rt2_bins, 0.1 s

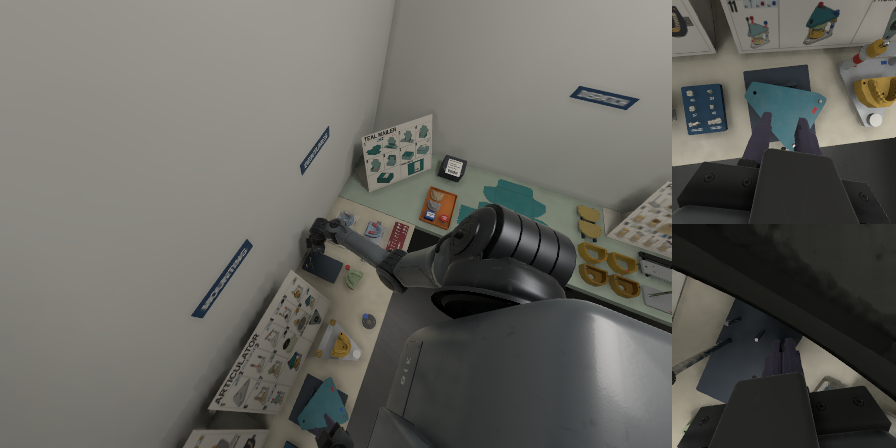R 446 -360 47, 15 13 -98, 65 -76 0, 4. L 129 148 146, 41 -11 -91, -26 -96 0, 32. Base. Camera 188 -58 1019, 21 -43 -88, -90 -43 0

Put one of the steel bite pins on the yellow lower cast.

0 128 128 128 128 128 128 255 128 128 128 128 128 128 169 128 128 128
